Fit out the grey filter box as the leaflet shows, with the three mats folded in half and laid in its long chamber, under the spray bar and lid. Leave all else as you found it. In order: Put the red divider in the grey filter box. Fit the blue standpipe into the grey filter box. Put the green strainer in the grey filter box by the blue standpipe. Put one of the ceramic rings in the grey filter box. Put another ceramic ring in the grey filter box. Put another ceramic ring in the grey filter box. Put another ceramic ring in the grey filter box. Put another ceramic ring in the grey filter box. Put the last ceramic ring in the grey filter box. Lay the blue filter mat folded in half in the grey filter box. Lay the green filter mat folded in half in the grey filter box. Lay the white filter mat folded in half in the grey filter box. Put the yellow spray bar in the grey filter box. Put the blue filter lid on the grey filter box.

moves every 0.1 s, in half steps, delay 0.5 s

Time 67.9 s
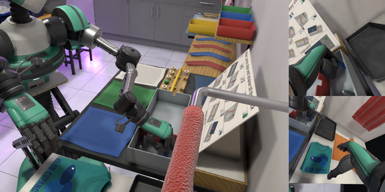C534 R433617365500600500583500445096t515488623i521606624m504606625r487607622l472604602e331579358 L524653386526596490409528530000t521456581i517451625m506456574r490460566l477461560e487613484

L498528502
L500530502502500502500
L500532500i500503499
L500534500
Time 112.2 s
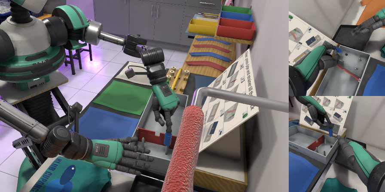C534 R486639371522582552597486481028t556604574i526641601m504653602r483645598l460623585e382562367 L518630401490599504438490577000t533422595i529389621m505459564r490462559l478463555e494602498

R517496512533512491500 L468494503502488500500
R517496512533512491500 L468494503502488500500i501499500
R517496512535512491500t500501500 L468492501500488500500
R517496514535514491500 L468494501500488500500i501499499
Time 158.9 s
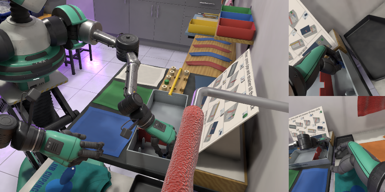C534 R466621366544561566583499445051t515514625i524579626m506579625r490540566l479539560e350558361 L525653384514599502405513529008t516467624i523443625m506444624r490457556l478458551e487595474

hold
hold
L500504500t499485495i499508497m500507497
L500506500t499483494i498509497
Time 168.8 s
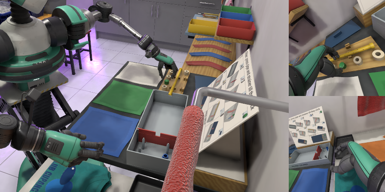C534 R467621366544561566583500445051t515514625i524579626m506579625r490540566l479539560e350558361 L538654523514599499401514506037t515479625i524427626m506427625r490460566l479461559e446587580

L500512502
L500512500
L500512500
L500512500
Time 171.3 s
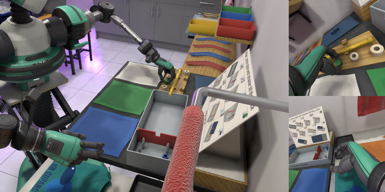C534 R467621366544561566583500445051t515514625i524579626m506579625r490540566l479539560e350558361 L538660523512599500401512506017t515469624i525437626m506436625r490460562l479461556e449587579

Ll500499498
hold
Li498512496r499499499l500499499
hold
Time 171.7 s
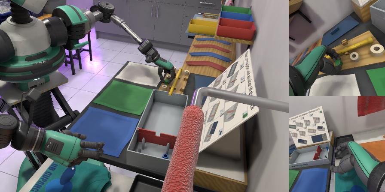C534 R467621366544561566583500445051t515514625i524579626m506579625r490540566l479539560e350558361 L538660523512599500401512506017t515469624i525438625m506436625r491460559l479460554e449587579

hold
L500478500r500499499
L500454498e487500505
L497430492e483500506
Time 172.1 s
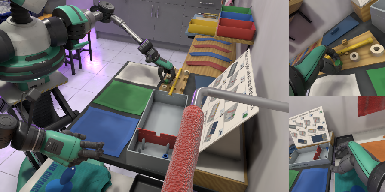C534 R467621366544561566583500445051t515514625i524579626m506579625r490540566l479539560e350558361 L538660523512599500401512506017t515469624i524437625m506437625r490459557l478459552e449587579

L494422477500502500500
L491434449
L488452422500504500500
L483466406500504500500
L480472400500504500500
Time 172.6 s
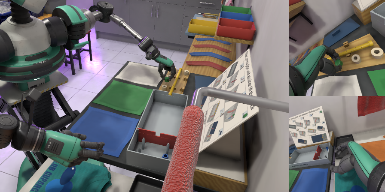C534 R467621366544561566583500445051t515514625i524579626m506579625r490540566l479539560e350558361 L538655522512599500401512506017t515469624i524437625m506437625r490458556l478459551e447587580

L480474398502504502500
L482476396502506502500
L484482394500506500500
L486490394500506500500
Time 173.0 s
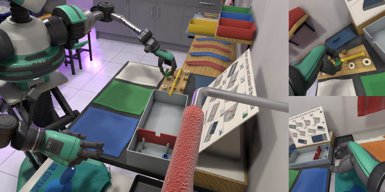C534 R467621366544561566583500445051t515514625i524579626m506579625r490540566l479539560e350558361 L535642511512599499401512508017t515469624i524437625m506437625r490458556l478459551e450587579

L490494395
L492498395500504500500
L493498393498506500500
L493498393498506500500e561498414
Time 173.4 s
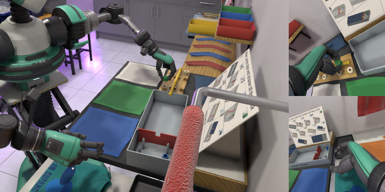C534 R467621366544561566583500445051t515514625i524579626m506579625r490540566l479539560e350558361 L532637490511599500401511511017t515469624i524437625m506437625r490458556l478459551e464587572

L493498393500506500500e555494407
L493498393500506498500
L493500393500506498500
L492500395
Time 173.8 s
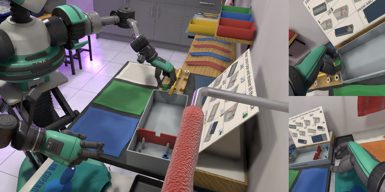C534 R467621366544561566583500445051t515514625i524579626m506579625r490540566l479539560e350558361 L530636468511599500402511514017t515469624i524437625m506437625r490458556l478459551e479588558

L492498395498504500500
L491498393498506500500e516496399
L491498393500506500500e510494400
L493498393500506500500t501479492r500499499e502496398
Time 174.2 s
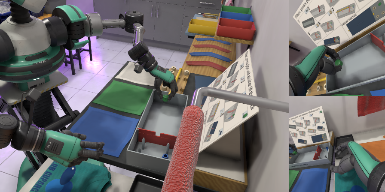C534 R467621366544561566583500445051t515514625i524579626m506579625r490540566l479539560e350558361 L528636446511599499402511518017t515469624i524437625m506437625r490458556l478459551e491587539

L492500395498506500500e496502401
L493496393498506498500
L492498395498506498500
L492502397
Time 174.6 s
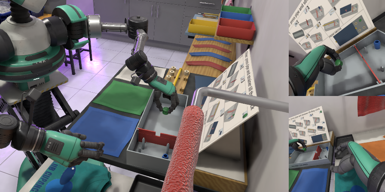C534 R467621366544561566583500445051t515514625i524579626m506579625r490540566l479539560e350558361 L527636424511599499403511522017t515469624i524437625m506437625r490458556l478459551e496588519

L495520411498504500500
L497536429
L502548460
L504546482500502498500
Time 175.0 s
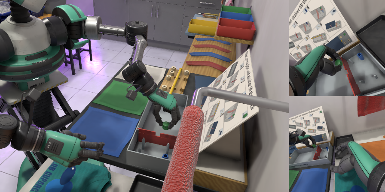C534 R467621366544561566583500445051t515514625i524579626m506579625r490540566l479539560e350558361 L525636402511599498404511526017t514469624i524437625m506436625r490457556l478459551e495587498

L504532496e497508494
Lt503479493
hold
hold
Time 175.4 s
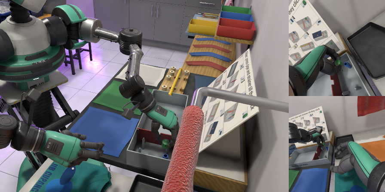C534 R467621366544561566583500445051t515514625i524579626m506579625r490540566l479539560e350558361 L524641385510599498404511528017t514469624i524437625m506436625r490457556l478459551e490590480

hold
L500502500
L500506500
L500508498
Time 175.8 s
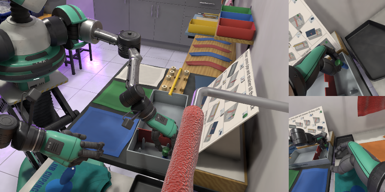C534 R467621366544561566583500445051t515514625i524579626m506579625r490540566l479539560e350558361 L524646384511599498405511528017t514469624i524437625m506436625r490457556l478459551e488592477

L500508498
L500508500
L500506502
L502506502
L500506500
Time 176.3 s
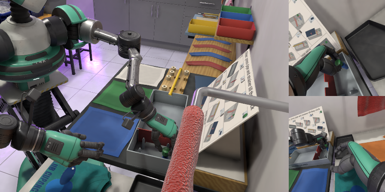C534 R467621366544561566583500445051t515514625i524579626m506579625r490540566l479539560e350558361 L524647383511599498405511528017t514469624i524437625m506436625r490457556l478459551e488592477

L500506500
L500506500
L502506500
L500500500
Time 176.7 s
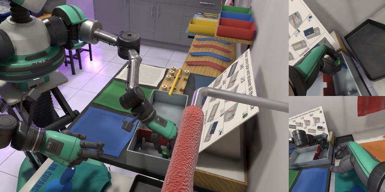C534 R467621366544561566583500445051t515514625i524579626m506579625r490540566l479539560e350558361 L524649383511599498405511528017t514469624i524437625m506436625r490457556l478459551e488593476

hold
L502498500
hold
hold
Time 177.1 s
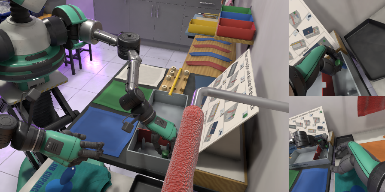C534 R466621366544561566583499445051t515514625i524579626m506579625r490540566l479539560e350558361 L524650383511599498405512528017t514469624i524437625m506437625r490457556l478459551e488594476

hold
hold
Lt503472489i498516494m500512495
Lt504470488m500513495
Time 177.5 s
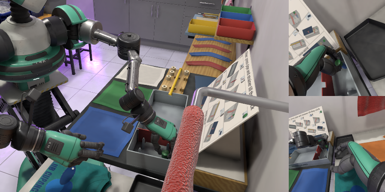C534 R467621366544561566583500445051t515514625i524579626m506579625r490540566l479539560e350558361 L524650383511599498405511528017t514469624i524437625m506437625r490457556l478459551e488594476

Li497516494
hold
hold
L498504500
L498506500
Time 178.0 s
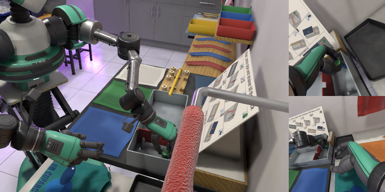C534 R467621366544561566583500445051t515514625i524579626m506579625r490540566l479539560e350558361 L524650383511599498405511528016t514469624i524438625m506437624r490457556l478459551e488594476

L500510500
L500510500
L500512500
L500514500500500502500
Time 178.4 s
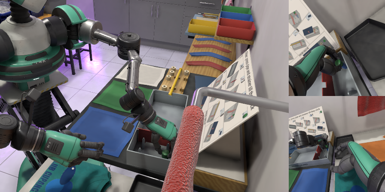C534 R467621366544561566583500445051t515514625i524579626m506579625r490540566l479539560e350558361 L525650383511599498405511528017t515469624i524438625m506437625r490457556l478459551e488594476

hold
hold
hold
L500514500
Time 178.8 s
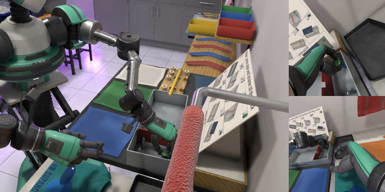C534 R466620366544561566583499445051t515514625i524579626m506579625r490540566l479539560e350558361 L524650383512599498405512528016t515469624i524438625m506437625r490457556l478459551e488594476

L500516500
L500518500
L502520500
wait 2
L500522500
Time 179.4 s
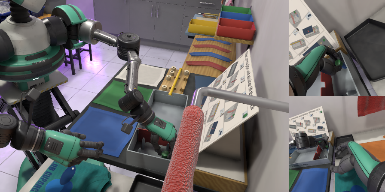C534 R466620366544561566583499445051t515514625i524579626m506579625r490540566l479539560e350558361 L524651383513599497405513528016t515469624i524438625m506438625r490457556l478459551e488595476

L500524500
L502526500
L502528500
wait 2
L502522500t503472489i498514495m499511495
L502518500t503475491i498512496m499509496
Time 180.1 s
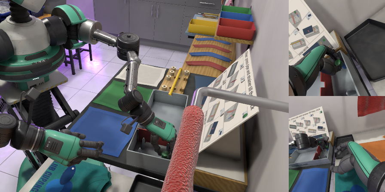C534 R466620366544561566583499445051t515514625i524579626m506579625r490540566l479539560e350558361 L524651383514599497405514528016t515469624i524438625m506438625r490457556l478459551e488595476

L502512500t503478492i498511496m500508496
L502508502t503480493i498510497m500507497
L502502500t502482494i498509497m500506497
L502498500
Lt501484495m500506498
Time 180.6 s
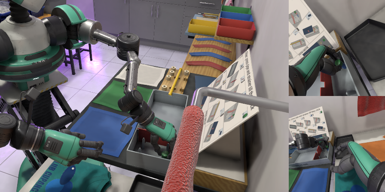C534 R466620366544561566583499445051t515514625i524579626m506579625r490540566l479539560e350558361 L524651383514599497405514528016t514469624i524438625m506438625r490457556l478459551e488595476

Lm500505498
Lt501484495i499509497
Li499508498
L500500500500500500500t501488497i499506499m500503499
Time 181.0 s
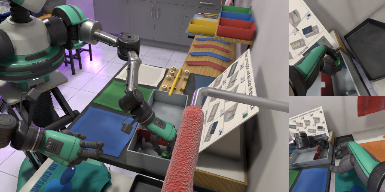C534 R466620366544561566583499445051t515514625i524579626m506579625r490540566l479539560e350558361 L524651383512599497405512528017t515469624i524437625m506437625r490457556l478459551e488595477

L496498502497500492500t500496499i499502499m500501499
L494496501495500485500t500501500i499500500m500499500
L494496501495500489500t500501500i500499500m500499500
L496496502498500496500t500502500i500498500m500499500
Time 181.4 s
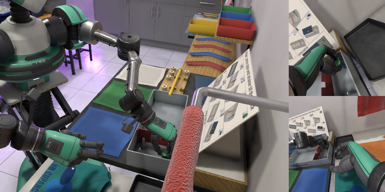C534 R466620366544561566583499445051t515514625i524579626m506579625r490540566l479539560e350558361 L524650383512599498405512528017t515470624i524437625m506438625r490457556l478459551e488595477

L500492502502500502500t500502500i500498500m500498500
L502486500503500506500t500503500i500497500m500497500
L502482498501500508500r500500501
L502480498501500508500m500499500r500501502l500501502
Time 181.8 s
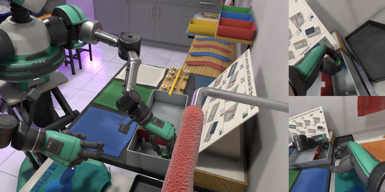C534 R467621366544561566583500445051t515514625i524579626m506579625r490540566l479539560e350558361 L524650383518598495406519528020t515471625i524436626m506436625r490457556l478459551e488595477

L502480500503500508500r500503503l500501504
L502482500503500508500r500502506l500501503
L502490500r500501504l501501505
Lt500499500
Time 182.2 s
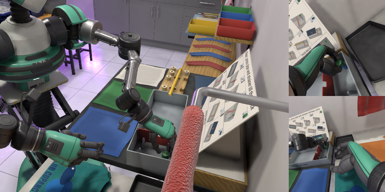C534 R467621366544561566583500445051t515514625i524579626m506579625r490540566l479539560e350558361 L524648384517599496405517528026t515474625i524433626m506433625r490457556l478459551e488594478

Lr500500502l501501504
Lr500500502l500500502
Lt500496500i500504500m500502500r500500504
Lt500494500i500507500m500505500
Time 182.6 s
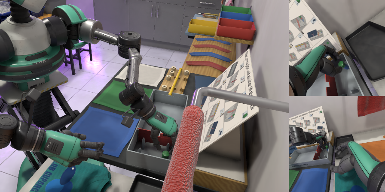C534 R467621366544561566583500445051t515514625i524579626m506579625r490540566l479539560e350558361 L524644383511599498405511528027t515475625i524432626m506433625r490460562l478460556e488592477

hold
Lt500495500i500507500m500505500
Lt500495500i500507500m500505500
Lt500495500i500507499m500505500
Lt500495500i500507499m500505500
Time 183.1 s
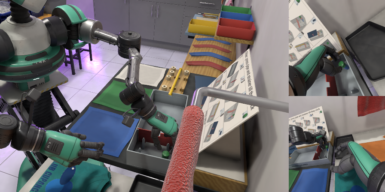C534 R467621366544561566583500445051t515514625i524579626m506579625r490540566l479539560e350558361 L524644383511599498405511528025t515473625i524433626m506433625r490460565l479461559e488592477

Lt500495500i500505500m500505500
Lt500495500m500505500
Lt500495500m500505500
Lt500492497i499504498m500503498r500500499
